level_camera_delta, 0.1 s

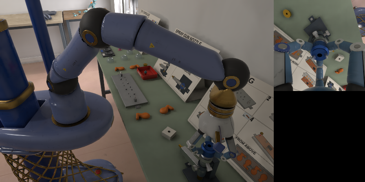R 204 455 368, 0 100 -1, -69 1 72, 35, tips 0 -25 132, 23 13 132, -21 13 132. Base. Camera 605, 0 55 83, 100 1 0

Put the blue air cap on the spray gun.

R500508500500500500485t500517489i473487481m525487482 B500500500
